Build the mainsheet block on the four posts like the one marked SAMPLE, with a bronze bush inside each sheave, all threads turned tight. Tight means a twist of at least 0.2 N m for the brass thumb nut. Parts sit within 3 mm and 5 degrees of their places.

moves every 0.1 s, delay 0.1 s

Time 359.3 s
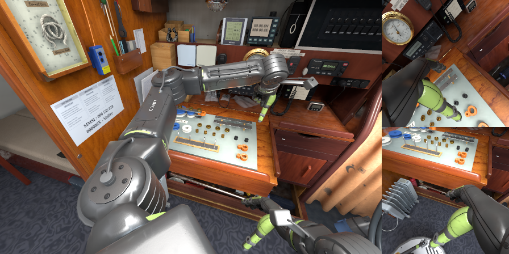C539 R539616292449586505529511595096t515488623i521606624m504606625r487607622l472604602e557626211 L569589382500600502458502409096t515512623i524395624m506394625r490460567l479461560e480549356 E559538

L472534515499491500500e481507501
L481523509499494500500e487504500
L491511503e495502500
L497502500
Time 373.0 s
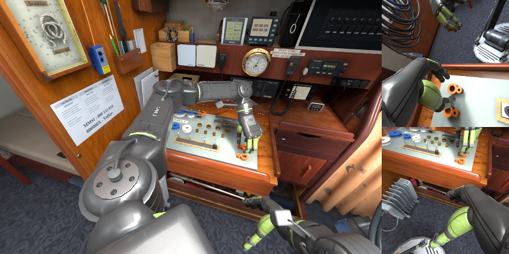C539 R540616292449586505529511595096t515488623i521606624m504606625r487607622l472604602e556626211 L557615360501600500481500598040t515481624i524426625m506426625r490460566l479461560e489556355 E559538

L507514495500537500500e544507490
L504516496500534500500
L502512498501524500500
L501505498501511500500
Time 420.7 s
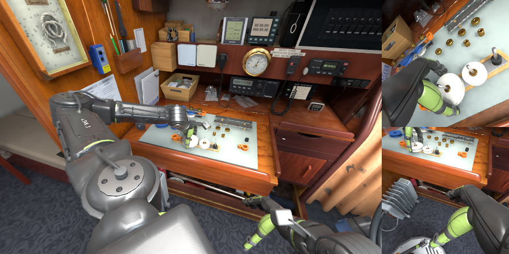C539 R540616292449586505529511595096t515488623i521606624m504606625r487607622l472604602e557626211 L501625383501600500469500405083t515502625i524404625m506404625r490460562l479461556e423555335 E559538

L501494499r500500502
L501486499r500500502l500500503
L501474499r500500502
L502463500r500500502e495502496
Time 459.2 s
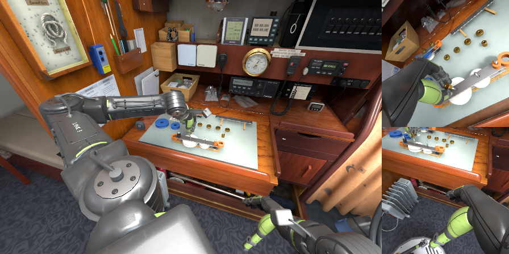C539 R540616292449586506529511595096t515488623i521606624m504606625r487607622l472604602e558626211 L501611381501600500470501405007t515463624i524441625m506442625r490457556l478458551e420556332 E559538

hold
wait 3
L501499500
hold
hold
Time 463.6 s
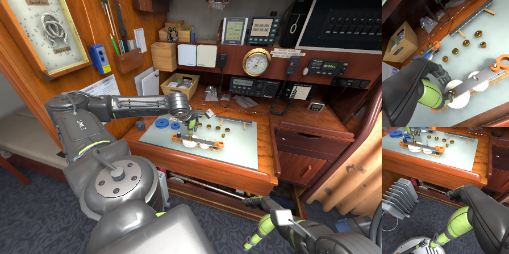C539 R540616292449586506529511595096t515488623i521606624m504606625r487607622l472604602e558626211 L507610383501600500470501405024t515472624i524433626m507434625r490460566l478461559e428556339 E559538

L554500514
L555506514
L552512513
Re500499501 L546519511e546501518
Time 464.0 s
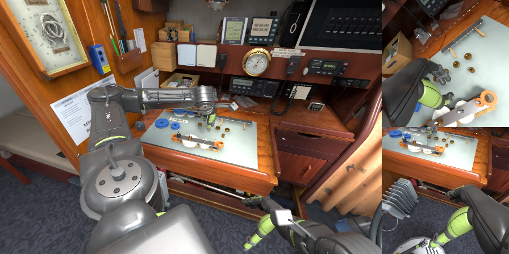C539 R540616292449586505529511595096t515488623i521606624m504606625r487607622l472604602e557626211 L530610389500600500470500405024t515472624i524433626m507434625r490460566l479461559e449557351 E559538

L535522508
L520520505
L507517501
hold
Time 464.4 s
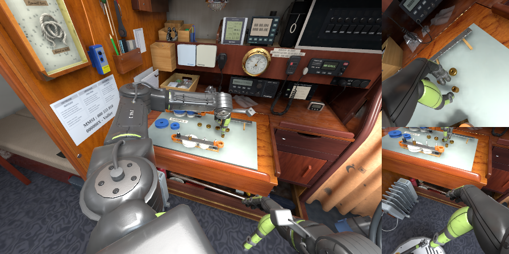C539 R540616292449586505529511595096t515488623i521606624m504606625r487607622l472604602e557626211 L542620393500600500470500405024t515472624i524433626m507434625r490460566l479461559e460558354 E559538

hold
hold
hold
L500499499
hold
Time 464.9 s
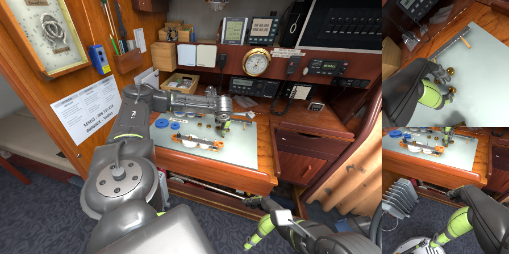C539 R540616292449586505529511595096t515488623i521606624m504606625r487607622l472604602e557626211 L542621393500600500470500405024t515472624i524433626m507434625r490460566l479461559e460558354 E559538

L499503499
L499506498
L500509498
L500510499
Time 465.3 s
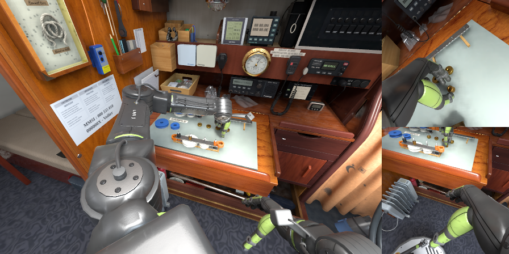C539 R540616292449586505529511595096t515488623i521606624m504606625r487607622l472604602e557626211 L542624393501600500470500405024t515472624i524433626m507434625r490460566l479461559e460559354 E559538

L500507499
hold
hold
Lt500496500i500506500m500505500
hold
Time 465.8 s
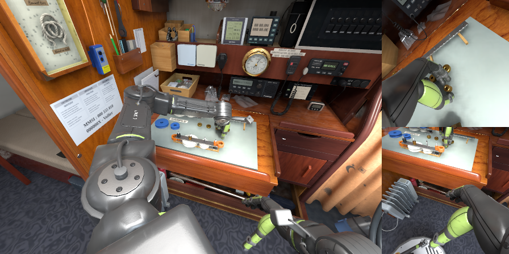C539 R540616292449586505529511595096t515488623i521606624m504606625r487607622l472604602e557626211 L543626393500600500470500405024t515472624i524433626m507434625r490460566l479461559e461559354 E559538

Li500506500m500505500
Lt500497501i500506500m500505500
Lt500497500i500506500m500505500
Lt500496500i500506500m500505500
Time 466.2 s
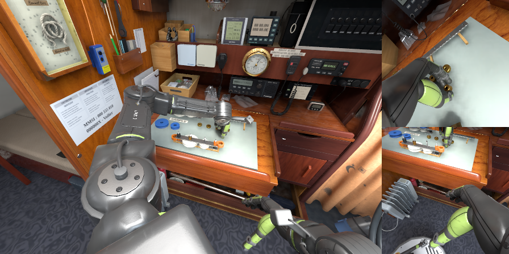C539 R540616292449586505529511595096t515488623i521606624m504606625r487607622l472604602e557626211 L543626393500600500470500405012t515468625i524441626m507440626r490460566l479461559e461559354 E559538

Lt500499500i500506500m500501500
Lt500498499i499503499m500502499
Lt500492498i499503498m499504498r500500499
Lt501487496i498503498m499506497r500500497l500500497
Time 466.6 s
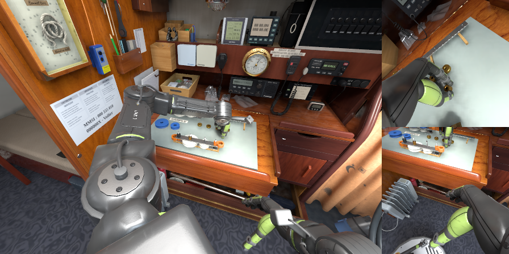C539 R540616292449586505529511595096t515488623i521606624m504606625r487607622l472604602e557626211 L543626393500600500470500405009t515468625i524446626m507442626r490460566l479461559e461559354 E559538

Lt501489497m499505498
Li499503499m500506498r500500497l501500497
Lr500500497l501499498
Lr500500497l501499498
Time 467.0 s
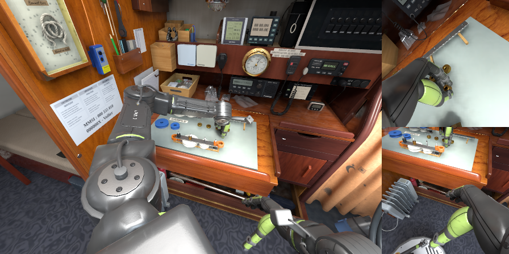C539 R540616292449586505529511595096t515488623i521606624m504606625r487607622l472604602e557626211 L542626393500600500470500405007t515466624i523446625m506442626r490460563l479461556e461559354 E559538

Lm500506497r500500497l500500498
Lt500491498r500500497l500500498
hold
Lr500499497l500499498
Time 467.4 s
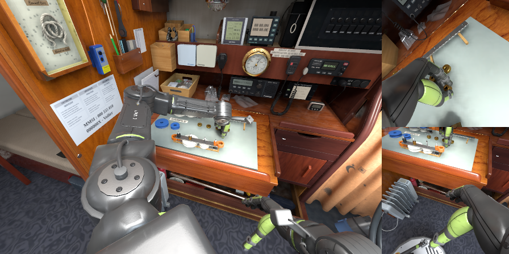C539 R540616292449586505529511595096t515488623i521606624m504606625r487607622l472604602e557626211 L542626393500600500470500405007t515466624i524446625m507442626r490460559l479460553e461559354 E559538

L499498499
hold
hold
Lr499499499l500499499
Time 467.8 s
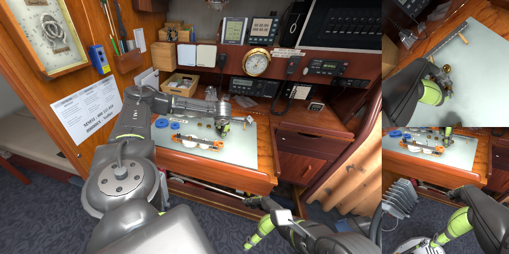C539 R540616292449586505529511595096t515488623i521606624m504606625r487607622l472604602e557626211 L542626393500600500470500405007t515466625i524446625m507442626r490459557l479459552e461559354 E559538

hold
L500493498
L500484498t499491497r500498499
L496473496
L488464492
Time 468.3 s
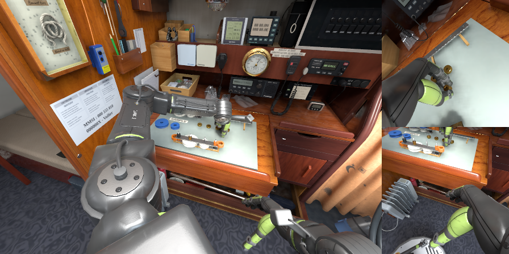C539 R540616292449586505529511595096t515488623i521606624m504606625r487607622l472604602e557626211 L542622392501600500470500405007t515466625i524446625m507442626r490458556l478458551e459558354 E559538

L477463485
L466471477
L461483473t500489497m499507497
L460494473t500488496i499504499m499508496
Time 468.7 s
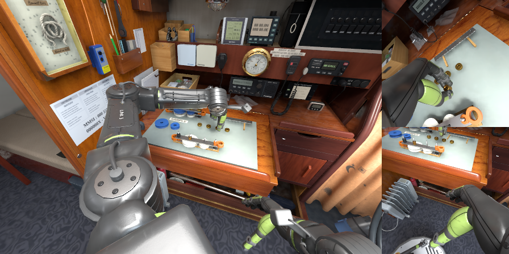C539 R540616292449586505529511595096t515488623i521606624m504606625r487607622l472604602e557626211 L531609385501600501470501405007t515466624i524446625m507442626r490457556l478458551e444556349 E559538

L467502477t500487496
L477508484
L488508491
L496504496
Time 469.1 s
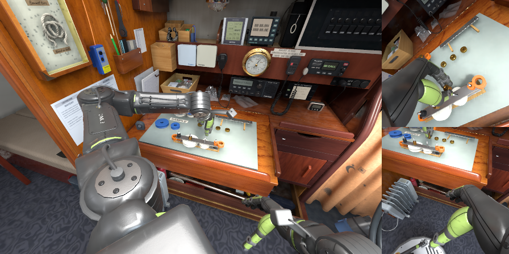C539 R540616292449586505529511595096t515488623i521606624m504606625r487607622l472604602e558626211 L519611377501600501470501405006t515465624i523446625m506442625r490457556l478458551e434556343 E559538

Lt500492497i500502499m500507497
hold
hold
hold
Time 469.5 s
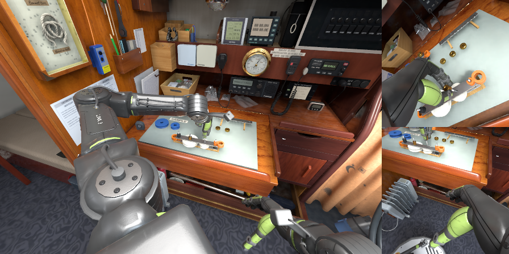C539 R540616292449586505529511595096t515488623i521606624m504606625r487607622l472604602e557626211 L518611377501600500470500405007t515466624i524446625m506442625r490457556l478458551e434556343 E559538

L501499499
L501501499
L501503499
L501504499
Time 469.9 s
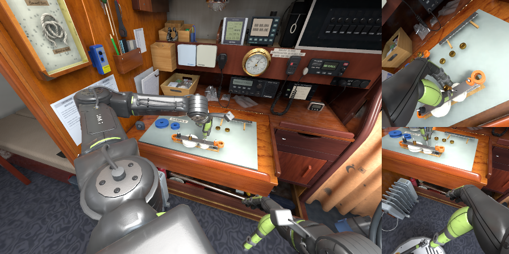C539 R540616292449586505529511595096t515488623i521606624m504606625r487607622l472604602e558626211 L518612377501600500470500405007t515466624i524446625m506442625r490457556l478458551e434556343 E559538

L500503499
L500503499
L500504499
L500504499
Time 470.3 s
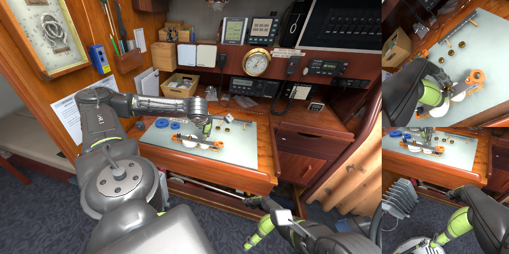C539 R540616292449586505529511595096t515488623i521606624m504606625r487607622l472604602e558626211 L518614377500600500470500405007t515466624i524446625m506442625r490457556l478458551e434556343 E559538

L500504499
L501503499
L501503499
L500504499
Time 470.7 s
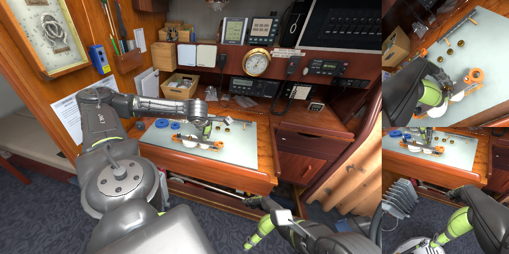C539 R540616292449586505529511595096t515488623i521606624m504606625r487607622l472604602e558626211 L518616377501600500470500405007t515466624i524446625m506442625r490457556l478458551e435556344 E559538

L500504499
L500503499
L501503499
L501504499
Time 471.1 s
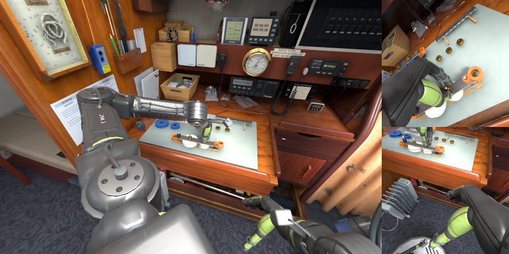C539 R540616292449586505529511595096t515488623i521606624m504606625r487607622l472604602e558626211 L518618377501600500470500405007t515466624i524446625m506442625r490457556l478458551e435556344 E559538

L500504499
L500503500
hold
hold
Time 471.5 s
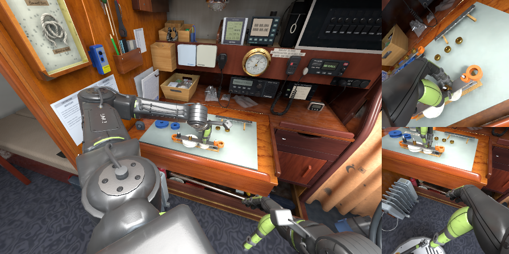C539 R540616292449586505529511595096t515488623i521606624m504606625r487607622l472604602e558626211 L518620377500600500470500405007t515466624i524447625m506442625r490457556l478458551e435556344 E559538

hold
Lt500495499i500501500m500503499
Lt500499500i500501500m500501500
Lt500502500i500498500m500498500
Lt500504500i500495500m500496500
Lt500510500i500485500m500488500r500501502l500501501
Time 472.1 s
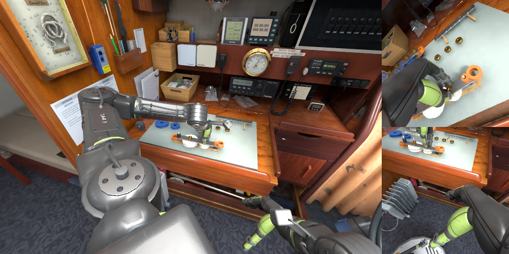C539 R540616292449586505529511595096t515488623i521606624m504606625r487607622l472604602e558626211 L518620377501600500470500405010t515468624i524446625m506441626r490457556l478458551e435556344 E559538

Lt500523500i500474500m500478500r500503503l501503503
Lt500520500m500478499r500502506l501502505
Lt500513500i500483500r500501504
Lm500494500r500500503l500500502
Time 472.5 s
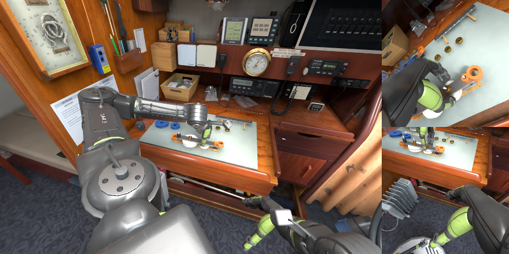C539 R540616292449586505529511595096t515488623i521606624m504606625r487607622l472604602e558626211 L518620377501600500470500405054t515489625i524421625m507419625r490460560l479461555e435556344 E559538

Lr500500502l500500502
Lr500500502
Lr500500502
Lr500500502l500500502
Lr500500502
L500493499r500500502
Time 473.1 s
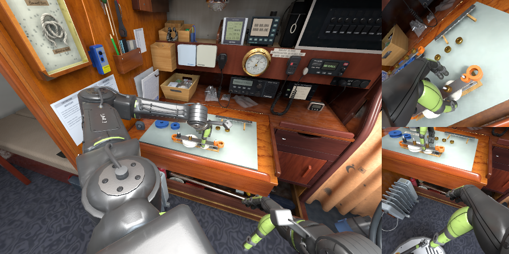C539 R540616292449586505529511595096t515488623i521606624m504606625r487607622l472604602e558626211 L518620377501600500470500405060t515491625i524416625m507416626r490459564l478461558e435556344 E559538

L500484498l501500501
L495476503
L486473512e486501491
Re500500502 L475478523e481504486
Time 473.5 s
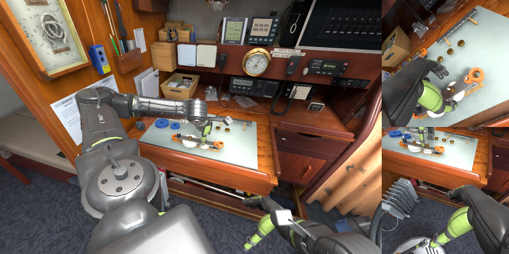C539 R540616292449586505529511595096t515488623i521606624m504606625r487607622l472604602e557626211 L517613378501600500470501405060t515491625i524416625m507416626r490459566l479461559e432556342 E559538

L467487531
L462495535
L460501536
L461504536
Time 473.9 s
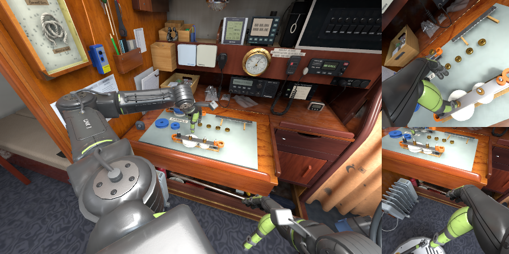C539 R540616292449586505529511595096t515488623i521606624m504606625r487607622l472604602e558626211 L502608392501600500470500405060t515491625i524416625m507416626r490459566l479461559e424556335 E559538

L462508535e491501492
Re500500502 L464513533e495503495
L467519530e499501498
L475521523e502500501
